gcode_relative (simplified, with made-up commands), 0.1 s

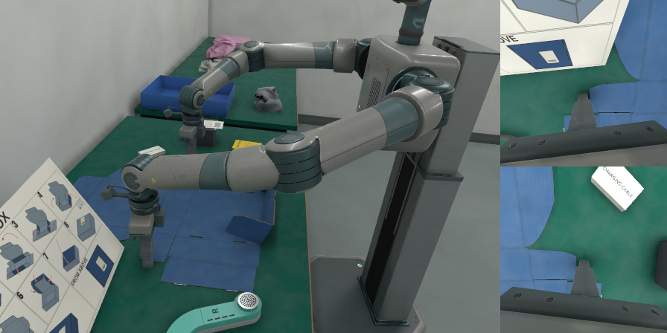R 682 -123 12, 0 -1 -100, -24 -97 1, 0. L 737 391 12, 0 0 -100, 3 -100 0, 0. Base. Camera 548 1133 715, -6 -87 -48, -100 2 8

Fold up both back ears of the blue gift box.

T1 G91 G1 X0.1 Y2.0 Z0.0 A0.0 B0.0 C0.0 S0.2
T2 G91 G1 X0.1 Y-2.0 Z-0.1
